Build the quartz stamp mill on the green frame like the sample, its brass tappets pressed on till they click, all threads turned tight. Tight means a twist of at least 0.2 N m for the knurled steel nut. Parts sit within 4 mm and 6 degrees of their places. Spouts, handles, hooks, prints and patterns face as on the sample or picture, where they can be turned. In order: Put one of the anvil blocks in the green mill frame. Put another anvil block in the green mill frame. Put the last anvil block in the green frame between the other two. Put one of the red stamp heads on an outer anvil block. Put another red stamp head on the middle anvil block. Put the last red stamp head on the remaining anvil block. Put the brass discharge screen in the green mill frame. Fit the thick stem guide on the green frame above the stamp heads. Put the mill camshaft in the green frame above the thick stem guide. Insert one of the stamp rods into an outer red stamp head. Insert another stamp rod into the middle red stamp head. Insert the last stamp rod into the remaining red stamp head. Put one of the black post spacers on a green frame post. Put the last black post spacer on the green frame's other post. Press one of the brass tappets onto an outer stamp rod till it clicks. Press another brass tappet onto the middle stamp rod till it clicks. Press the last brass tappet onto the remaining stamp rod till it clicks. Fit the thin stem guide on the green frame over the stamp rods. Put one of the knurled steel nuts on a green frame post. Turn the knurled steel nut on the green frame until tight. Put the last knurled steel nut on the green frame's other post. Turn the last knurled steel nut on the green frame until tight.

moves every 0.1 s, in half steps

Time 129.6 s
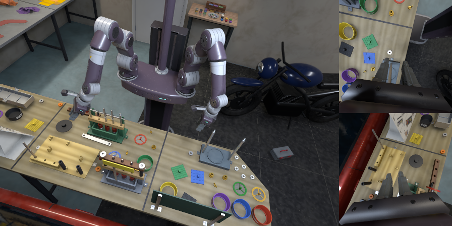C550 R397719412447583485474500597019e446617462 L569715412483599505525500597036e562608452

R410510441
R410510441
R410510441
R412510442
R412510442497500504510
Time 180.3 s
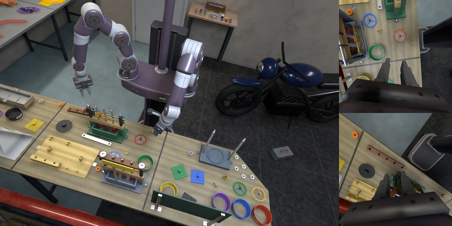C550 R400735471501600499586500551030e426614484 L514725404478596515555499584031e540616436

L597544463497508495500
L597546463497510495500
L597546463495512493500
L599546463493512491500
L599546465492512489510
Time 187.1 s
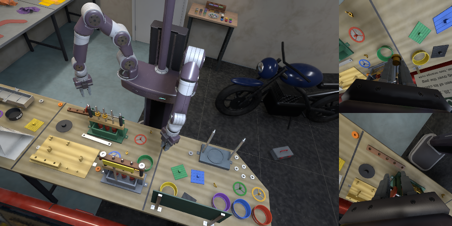C550 R400735471500600499586500551030e426614484 L521731387484598488559500419020e541620433

L408472554499524504500
L408474554499524504500
L408474556499524504500
L408474556501522504500
L408474556501522504500
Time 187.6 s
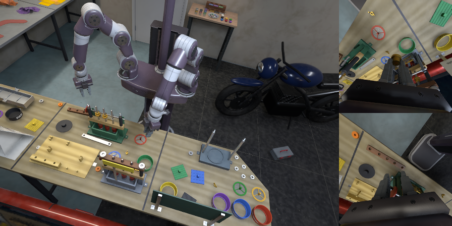C550 R400735471500600499586500551030e426614484 L496724402480598491540500408020e532615443

L408476556499522506500
L408476558499522506500
L408476558501522504500
L408478558502522502500
L408480558502520502500
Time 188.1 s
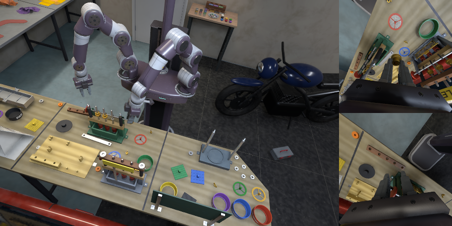C550 R400735471500600499586500551030e426614484 L471717418477597495520500402020e523614451

L410480559501520504500
L410482557501520504500
L417488552502518502500
L430494544500516502500
L452500533499512504500
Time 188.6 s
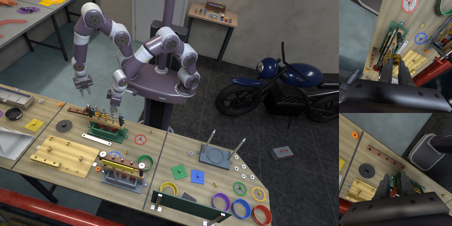C550 R400735471500600499586500551030e426614484 L448713432475597499503500400020e512617456

L473502518
L491502507502502502500
hold
hold
hold
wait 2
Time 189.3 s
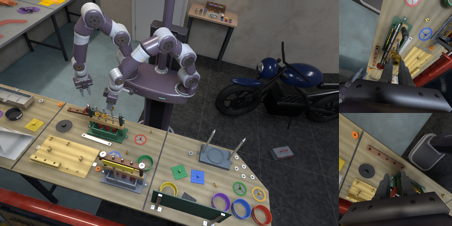C550 R400735471501600499586500551030e426614484 L444714434474597501500501400020e511618456

L504500501
L506500501
hold
hold
hold
L500512498
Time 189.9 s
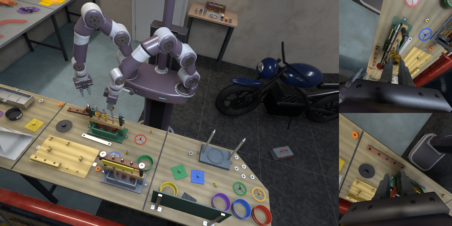C550 R400735471501600499586500551030e426614484 L444713434474597501500501400020e511618456

L501520494500500502500
L501522494
L502524498
L504530503
L504536503
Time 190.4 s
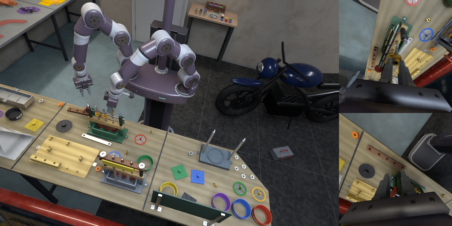C550 R400735471501600499586500551030e426614484 L444720433473596501500501400020e508621455

L502544500
L502550500
L504550503
L504542503
L502534500
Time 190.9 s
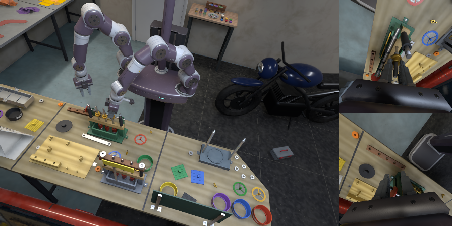C550 R400735471501600499586500551030e426614484 L444733434473596501500501400020e503627452

L502524500
L502520502
L502518502
L504524501
L504530501
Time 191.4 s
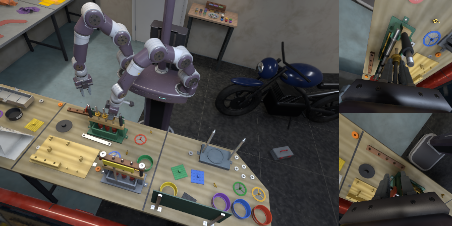C550 R400735471500600499586500551030e426614484 L443736433472596500500500400020e501630451

L504536501
L506540503
L506538501
hold
hold
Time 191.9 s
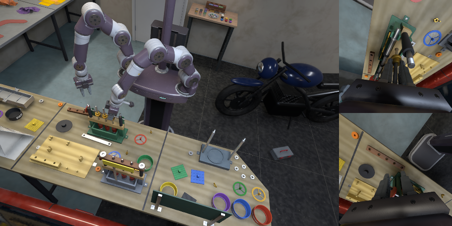C550 R401735472500600499586500551030e426614484 L443737433472596500500500400019e501630451

R499502496502508500500 L508524501
R499504496502518500500 L510510502
R498508498502524502500 L508506501
R498510500504530503500 L506504501500500498511
R500512502504534501500
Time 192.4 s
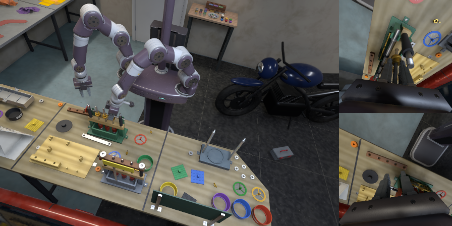C550 R400737471499600502595500532030e425615483 L444737433473596501500501400031e501630451

R498516502504536501500 L506500501
R496520501504536501500 L504478501
R496522501504536501500 L504454501
R496522501504536501500 L508430499
R498522502504534501500 L519416495
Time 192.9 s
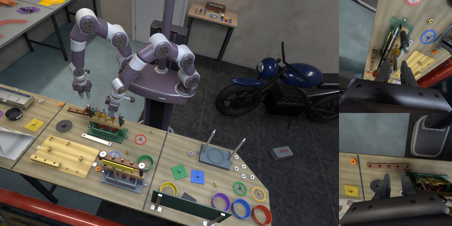C550 R398742471501600506600499498030e421620480 L445725433473596500500500400030e506624453

R496522501504534501500 L538416488
R496522501504536501500 L555428482500500498500
R496522499504536501500 L575446475
R496522499504534499500 L590468470501500496500
R496522501504534499500 L598490467
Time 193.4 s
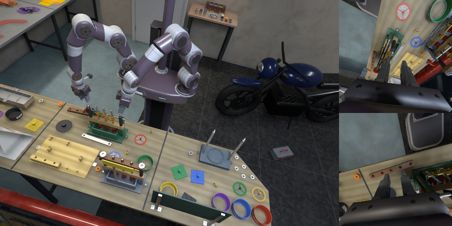C550 R396748471504599510593500464030e416625477 L464709426473596501500501400030e523612456

R496522501504536499500 L602504468
R498520500504536499500 L602512468
R498520500502536498500 L602518468499500496500
R496522499502534498500 L599524465
R496522501502534498516 L597530461
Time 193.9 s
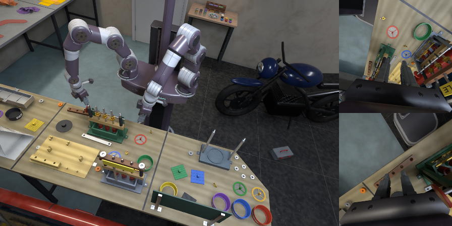C550 R395754471510599511576500435035e411631475 L491713416474597500500500400030e536610455

R496522499502536498500 L596536456e520504473
R496520499502534498500 L588538455e518508464
R498522500502534498500 L584538455500500500500e520512461
R498522500503536496500 L577534460
R496522499503536496500 L560526469498500500500
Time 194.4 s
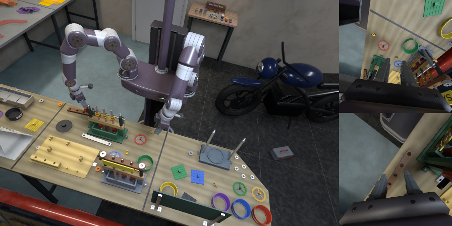C550 R394759471517598510549500413046e406637475 L512721404473596501500501400030e542613445

R496524499502536498500 L542520480498500500500
R496524499500536498500 L522512491
R496522499501534496500
R494522499501534496500
R496524499501536496500
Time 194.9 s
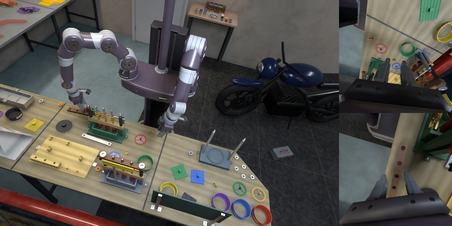C550 R392766470522597505517501401046e400643476 L516723402473596500500500400030e543614443

R498524498500536498500
R496524497498536498500
R498522500499532496500
R498520500498530498500
R500516500500522498500
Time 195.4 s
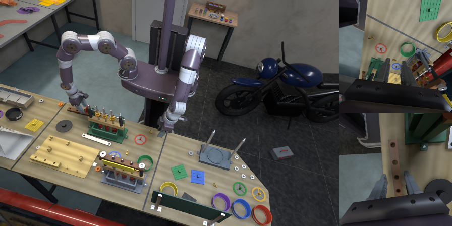C550 R391771470526597497486501401046e396650478 L516723402473596500500500400030e543614443

R502510500500514500500
R502506500500508500500
R502502500
hold
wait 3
R504500501
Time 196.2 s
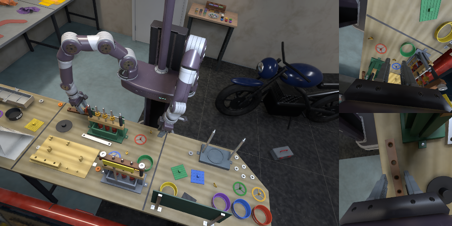C550 R391772469526596496481501402046e396651479 L516723402473596500500500400030e543614443

hold
R504500501
hold
hold
R500514500500498502500
R500528500
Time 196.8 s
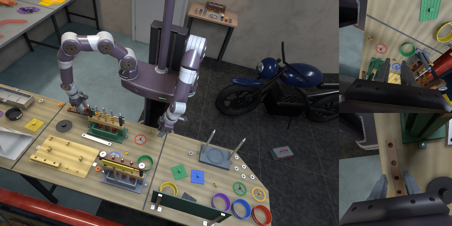C550 R391773469526597496482501402046e395652478 L516723402473596500500500400030e543614443

R500528500
R502522502
R502516502
R502512500
hold
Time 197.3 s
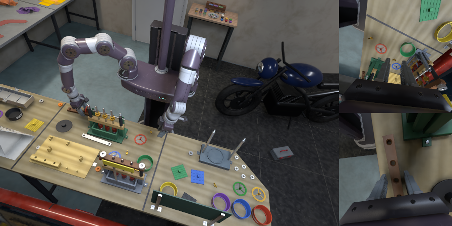C550 R391779469526597496482501402046e394657478 L516723402473596500500500400030e543614443

hold
R502500502500500502460
R502500502500500500460
R502500500500500500468
hold
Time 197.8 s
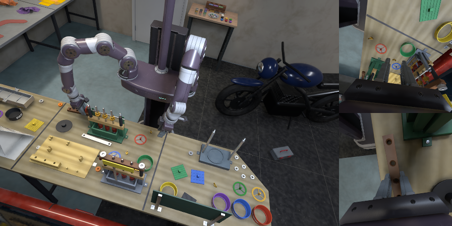C550 R391779469525597496482501402025e394657478 L516723402473596500500500400030e543614443

R502498500
R504480501
R508456501
R522434499
R533418497498502498500
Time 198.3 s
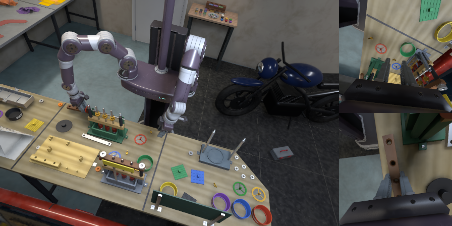C550 R393770469525597496482501402025e398648478 L515723402474596500500500400030e543614443

R539410496
R543408495
R544408493501502496500
R544408489501504496500
R545410483500504498500
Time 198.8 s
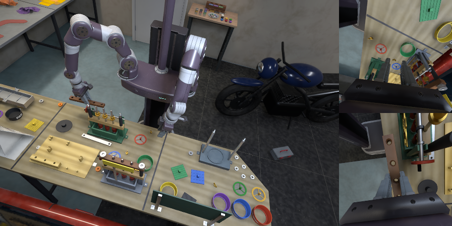C550 R404744467525597495480500402025e414625480 L516723402474596500500500400030e543614443

R550412478498504498500
R553418470498504498500
R557426462
R560436451500502498500
R564446441498504498500
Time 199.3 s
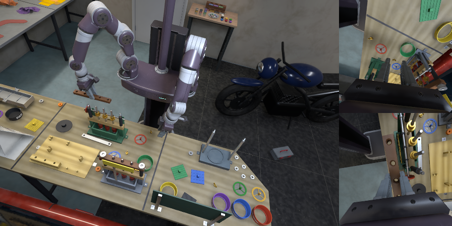C550 R418722457525597495477501403025e436610482 L516723402473596500500500400030e543614443

R567458436
R568468432498502498500
R564478431
R556490438
R539504456
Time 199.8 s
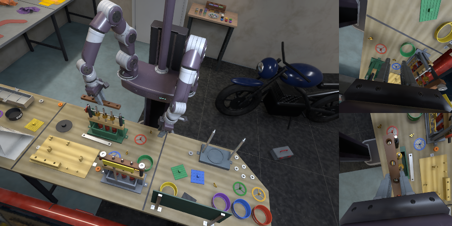C550 R435715439525597494475501403025e447607480 L516723402473596500500500400030e543614443

R524510473
R512508488
hold
hold
hold
hold
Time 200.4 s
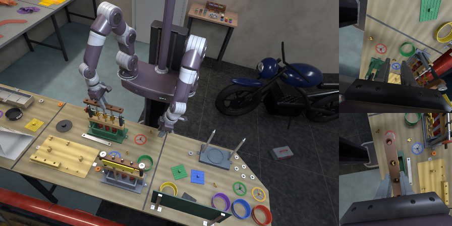C550 R438716436526596494475500403025e447608477 L516723402473596500500500400030e543614443

R498510498502500502500
R499518496
R498518498
R500516502
R502514502500502502500
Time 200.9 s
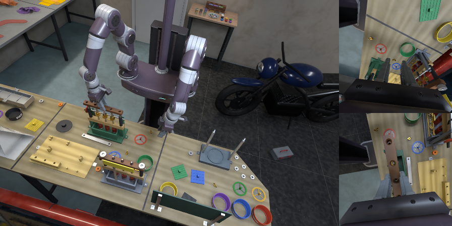C550 R438719435525597495475501403025e446609474 L516723402473596500500500400030e543614443

R504514503
R502518502
R502522502
R500524502
R500524502
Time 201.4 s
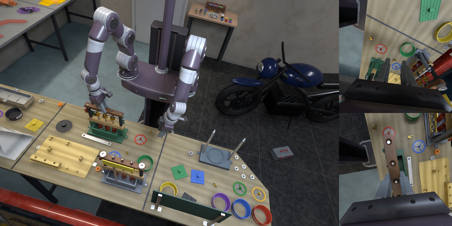C550 R438724435524597494475501403025e444611471 L516723402473596500500500400030e543614443

R500522502
R502516502
R502508502
hold
hold
R500504502500500500510
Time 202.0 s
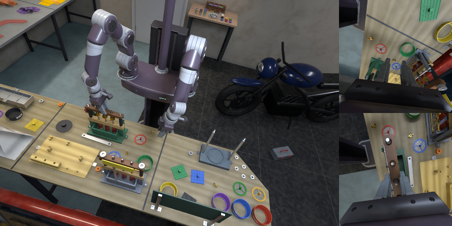C550 R438728435524597494474501403025e443613469 L516723402473596500500500400030e543614443

hold
hold
hold
R502492500
R502476500
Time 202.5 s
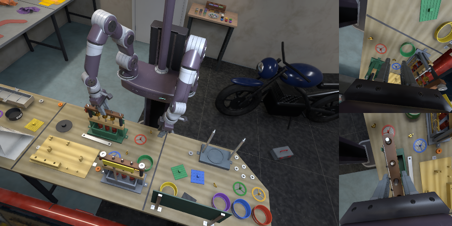C550 R438727435524597494474501403035e443613470 L516723402473596500500500400030e543614443

R502460502
R502448502
R502452502
R502464502
R500480502
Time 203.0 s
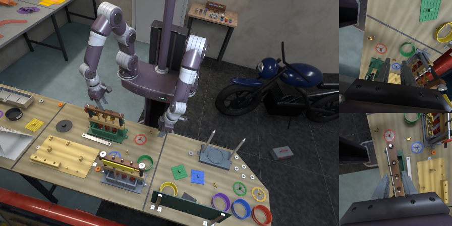C550 R438715435524597494474501403035e448608478 L516723402473596500500500400030e543614443

hold
R502500502
hold
hold
B499496500
B496485500
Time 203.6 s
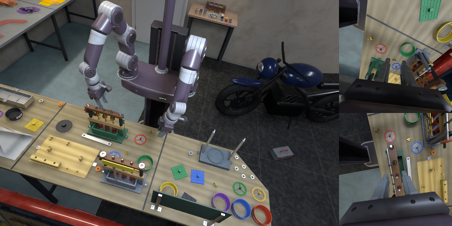C550 R438714435524597495474501403035e448607479 L516723402473596500500500400030e543614443

B492470500
B488458501
B486451501
R495502503 B486450501
B487455500
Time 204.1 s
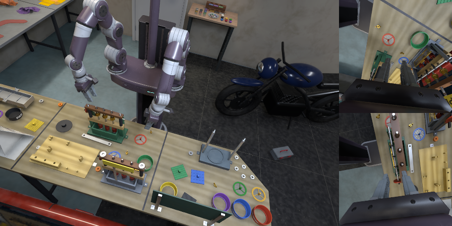C550 R417714447524597494475501403035e428607490 L495723415474596500500500400030e523614455

B490465500
B494480500
hold
hold
hold
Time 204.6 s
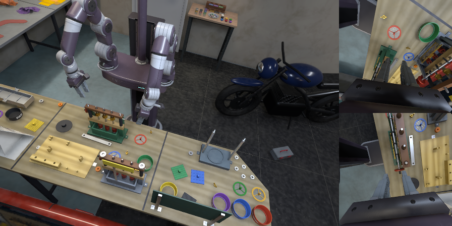C550 R409714452524597494475501403035e421606497 L486723420473596500500500400030e516614460

hold
hold
hold
hold
hold
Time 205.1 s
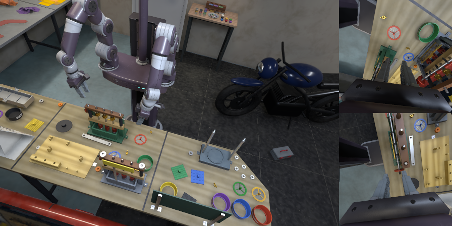C550 R408714452524597494475501403035e420607496 L486723420474596500500500400030e515614460

hold
hold
R482512511
R460524520500500502500
R441536525501502504500
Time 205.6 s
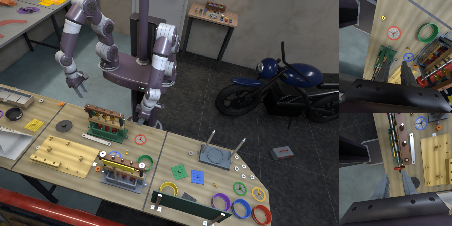C550 R404717454524597494475501403035e418608495 L486723420473596500500500400030e515614460

R426546531501502506500
R417552536503502507500
R413552539503502509500
R411554539502500512500
R411554539504500513500
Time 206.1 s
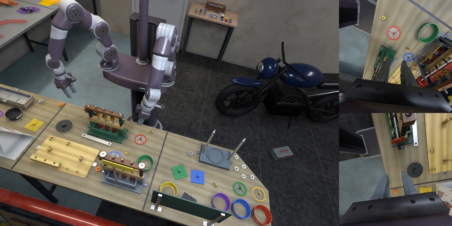C550 R381730463519598495473501404035e402615491 L486723420473596500500500400030e515614460

R411554537504500513500
R412554535504500513500
R410554534504500513500
R412552535502500512514
R412552535502498511500
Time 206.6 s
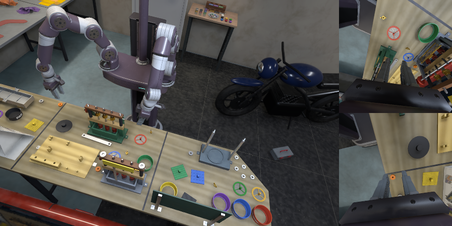C550 R356745473510599498473501404047e385627491 L486723420473596500500500400030e515614460

R410554534503498509500
R412554533503500509500
R412554533501500508500
R414554533501500506500
R416554533501500506500
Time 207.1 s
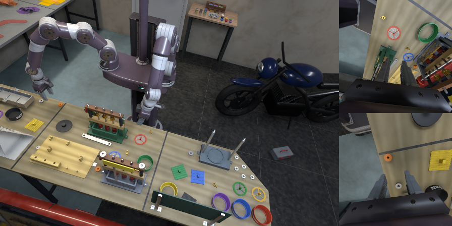C550 R331760481506600500474501403049e368644494 L486723420473596500500500400030e515614460

R418554532501498508500
R427552529503498509500
R450542520
R472530512501500506500
R489516506
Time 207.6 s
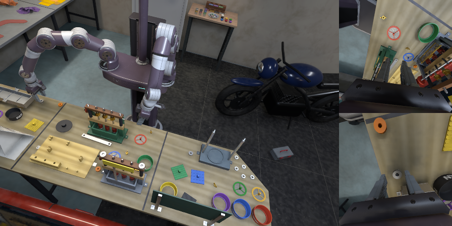C550 R314773487502600501475501403049e359660498 L486723420473596500500500400030e516614460

hold
hold
hold
R498514498
R497526495
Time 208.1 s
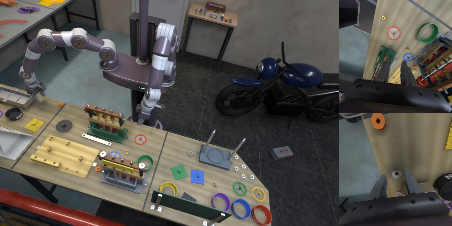C550 R313774487501600501475501403049e359662498 L486723420473596500500500400030e515614460

R499526496
R500520498
R504514501
R506510503
hold
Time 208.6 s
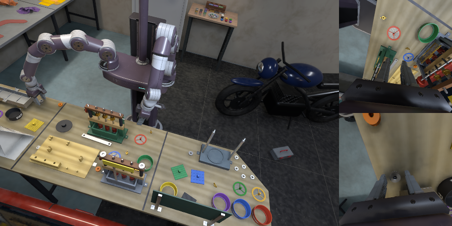C550 R312780487501600501475501403049e358667497 L486723420473596500500500400030e515614460

R504502501
R504500501500500500460
R504498501500500500460
R504498503500500500462
hold
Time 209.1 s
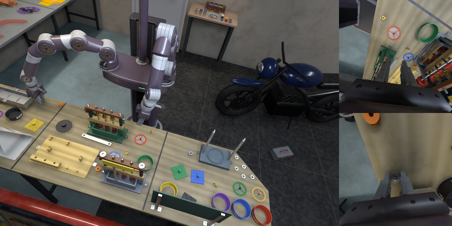C550 R312780487501600501475501403028e357667497 L486723420473596500500500400030e515614460

R504496501
R509482497
R517468495
R534456487
R554448478500502500500
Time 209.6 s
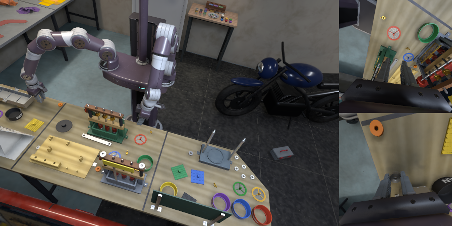C550 R317772484500600501475501403028e360660496 L486723420473596500500500400030e515614460

R567442470
R576442466
R581442462
R581442464
R583442464
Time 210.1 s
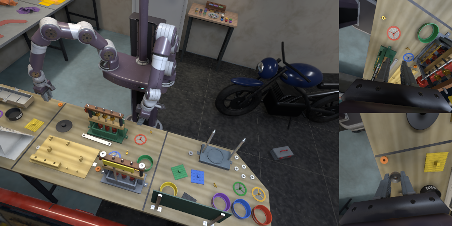C550 R337756475500600501474501403028e373640490 L486723420473596500500500400030e515614460

R583444464
R585444465
R585442463
R585442463
R583444464498500498500
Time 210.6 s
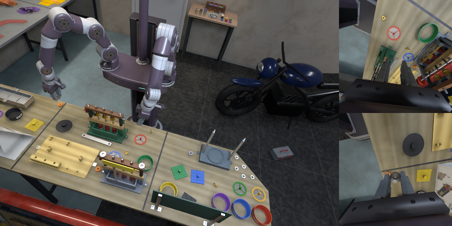C550 R360740465499600501474501403028e391624487 L486723420473596500500500400030e515614460

R585446465
R585448463
R587450461
R589452461
R591458462
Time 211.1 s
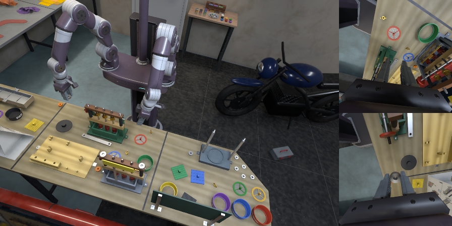C550 R382726455499600501474501403028e409614488 L486723420473596500500500400030e515614460

R591462462
R593464460
R593468460
R589476463
R578484466
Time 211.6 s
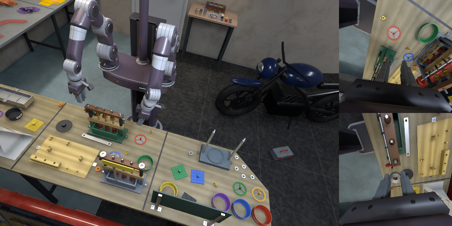C550 R406718445499600501474501403028e423609489 L486723420473596500500500400030e515614460

R556496477
R537506486
R519506493
hold
hold
hold
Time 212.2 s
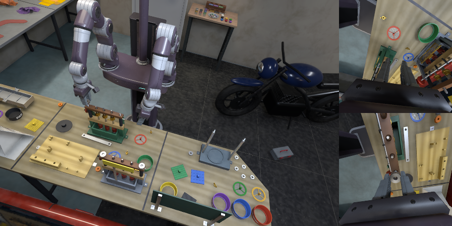C550 R412718442500600501474501403028e425610488 L486723420473596500500500400030e515614460

R502510500
R502518498498498500500
R502520498
R504516501500500500500
R504514503
